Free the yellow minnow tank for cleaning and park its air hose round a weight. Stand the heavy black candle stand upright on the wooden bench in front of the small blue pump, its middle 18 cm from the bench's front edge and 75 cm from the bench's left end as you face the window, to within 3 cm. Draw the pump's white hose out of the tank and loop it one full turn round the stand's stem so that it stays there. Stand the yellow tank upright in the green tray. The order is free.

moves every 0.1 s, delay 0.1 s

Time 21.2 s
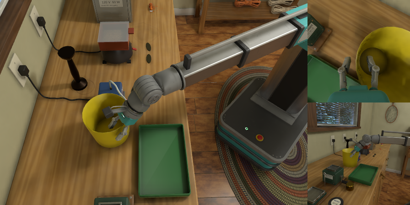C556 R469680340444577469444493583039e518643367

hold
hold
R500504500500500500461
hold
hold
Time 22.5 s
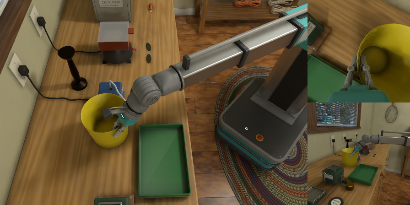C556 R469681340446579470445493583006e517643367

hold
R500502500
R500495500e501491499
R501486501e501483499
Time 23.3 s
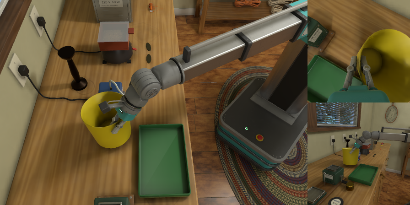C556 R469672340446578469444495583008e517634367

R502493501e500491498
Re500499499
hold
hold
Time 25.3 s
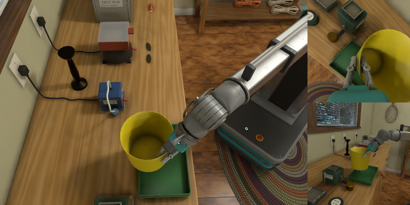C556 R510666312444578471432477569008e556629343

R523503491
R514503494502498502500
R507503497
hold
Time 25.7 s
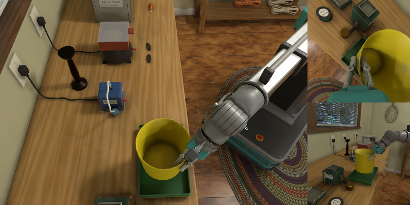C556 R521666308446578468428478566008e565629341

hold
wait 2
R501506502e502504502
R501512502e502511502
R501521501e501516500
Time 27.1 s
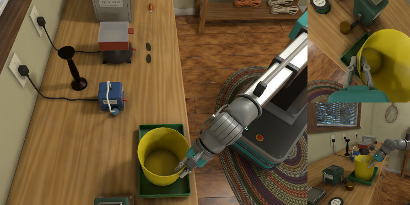C556 R521679307446577467428477565008e565643341

R501505501
R500507500500500499527
hold
hold
R501505500501500501500
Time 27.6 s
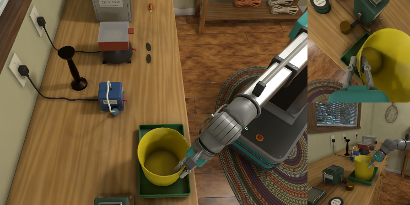C556 R521680308447578466428479566011e565643341

hold
hold
hold
hold
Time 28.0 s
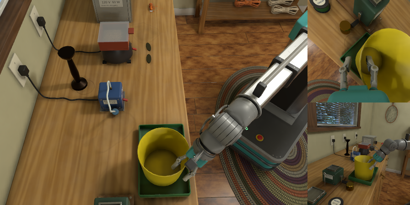C556 R521680307446578467428477565035e565643341

hold
R500504500499500501500
R501502501498500502500
R502498502494500504500
R503493503491500506500
R504489504488499507500
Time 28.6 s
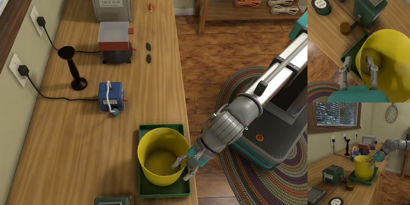C556 R521679308444575464428478566035e566643342

R505486504486499508500
R507485505485499507500
R509486507486498506500
R514489511489498505500
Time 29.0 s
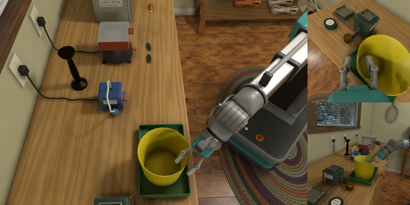C556 R524671310437560450430484569035e572643351

R518494515492499503500
R517499515496499502500
R512502512
R506505506
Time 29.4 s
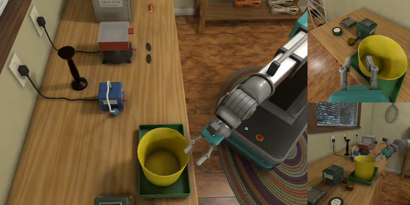C556 R530666315436550442429489570035e580643360

R502505502
hold
hold
hold
R500505505499501499525
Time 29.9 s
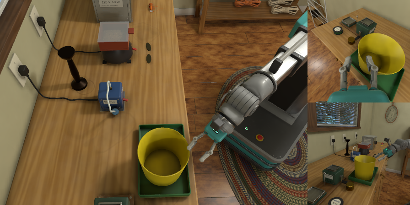C556 R532666317436550442429489569035e581643362

R499505510498503499500
R498504519498505499500
R496505527498506498500
R493505537497508497500
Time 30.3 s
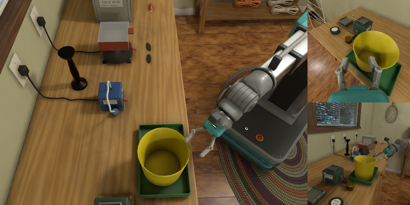C556 R531666323434550444432492573051e582643365

R490506544497509497500
R485507551498510497500
R481508555498511497500
R478508557499511497500
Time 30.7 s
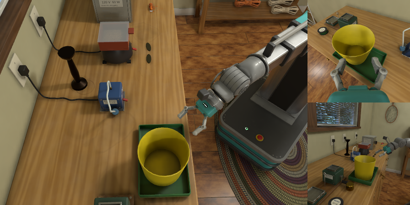C556 R525667343429551452443498582060e580643379

R476509557500510497500
R472509556501509496500
R470510556502508496500
R470510555502508497500
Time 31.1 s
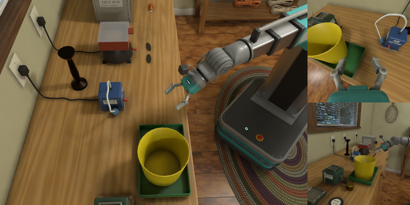C556 R514669368426555462455501589060e573643396

R471510555502509497500
R471510555502509497500
R471510555502508497500
R470510555501508497500
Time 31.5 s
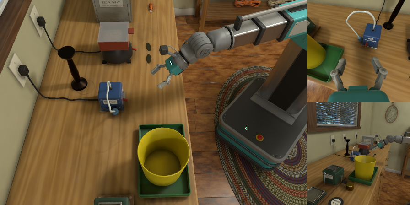C556 R502671389425559471465501594060e562643412

R470510554501508497500
R469509548501508497500
R466509542501507497500
R462508532501505498500
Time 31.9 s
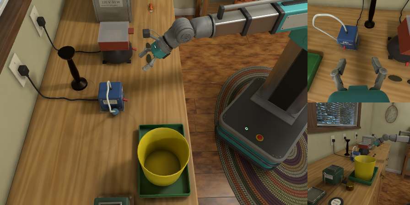C556 R487673414425564482477501597060e550643427

R459507524501504499500
R457507514501503499500
R454506505500502499500
R451505498
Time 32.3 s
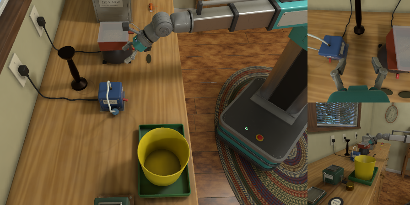C556 R469674422426566486482500598060e532643433

R451505494
R455505493
R460504493
R468504494
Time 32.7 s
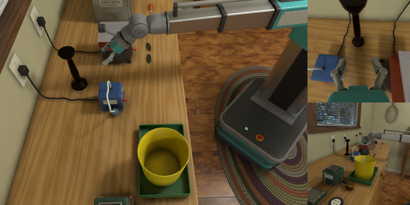C556 R448674420426566486483501598060e511643431

R475504496
R483504498
R489504498
hold
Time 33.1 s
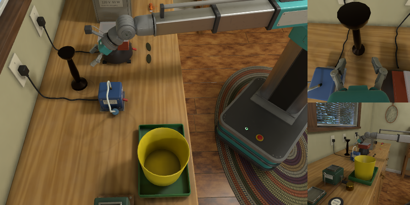C556 R438674418426566486483501598060e499643429

R499505500
hold
hold
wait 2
R496504499
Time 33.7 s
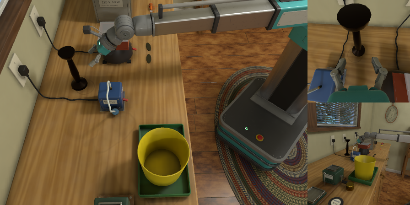C556 R438674418426566486483501598060e498643429

R491504498
R484504497
R478504496500500501500
R473504494
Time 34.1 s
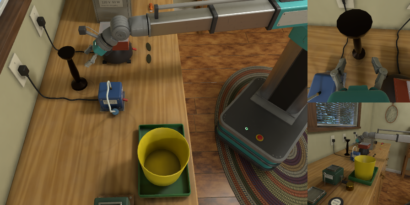C556 R433674417426566486483501598060e494643428

R471504494
R474505495
R479505497
R485504498
